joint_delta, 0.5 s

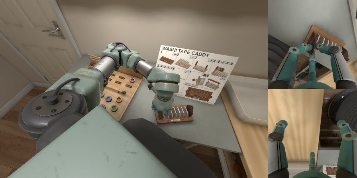R joints 84 94 -84 124 -125 108 86, 303 -470 150, 0 0 -100, 0 100 0, 142, tips 0 -82 147, 71 41 147, -71 41 147. L joints 76 34 -86 136 -149 116 76, 365 109 98, 15 -4 -99, 96 26 14, 10, tips 0 14 147, 6 -5 145, -14 -9 147. Torso joints 366. Base. Head 42 52. Camera 81 48 594, 46 41 -78, 66 -75 0

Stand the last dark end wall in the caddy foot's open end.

L493502490498487496502490t500496499i491506494m506498498 B500500500 E499500
